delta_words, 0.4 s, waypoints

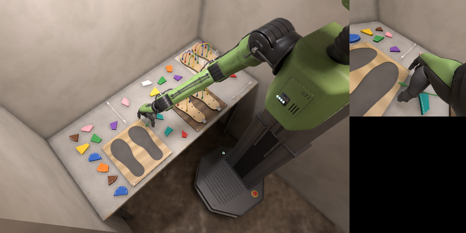R -147 1048 563, -8 97 -23, -82 6 57, 55, tips 15 -1 124, 15 95 126, 7 44 74, -10 40 66. Base. Camera 1105, 1 87 49, 100 -1 0

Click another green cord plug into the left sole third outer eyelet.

R right 3 up 4 away 9 tipnear 4 ccw 2 tipleft 5 close 27t500520500i500481500m500500500r500500500
